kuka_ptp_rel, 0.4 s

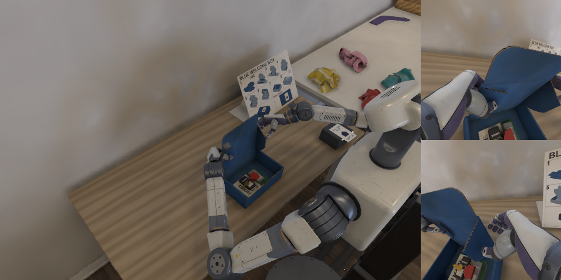R joints 34 52 -46 107 72 -35 54, 552 -118 176, -5 80 -60, 100 3 -5, 45, tips 15 17 124, 21 77 125, 4 77 125, -12 77 121, -28 79 109. L joints 27 37 -33 106 60 -48 55, 562 76 172, -5 -81 -59, -100 0 8, 4, tips 14 -29 123, 20 -48 125, 5 -49 124, -13 -49 121, -27 -51 108. Torso joints 730. Base. Camera -41 718 1169, 52 -46 -72, -66 -75 1

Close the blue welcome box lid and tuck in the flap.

R: PTP_REL {A1 1.83, A2 3.22, A3 5.98, A4 10.46, A5 -25.00, A6 -6.24, A7 14.67}
R: GRIP(44.4)
R: SET_thumb({thumb_x 0.1, thumb_y 1.1, thumb_z -0.3})
L: PTP_REL {A1 0.05, A2 -0.08, A3 -0.03, A4 -0.03, A5 -0.07, A6 -0.03, A7 0.05}
L: GRIP(0.0)
L: SET_ring({ring_x -0.4, ring_y 0.9, ring_z -0.5})
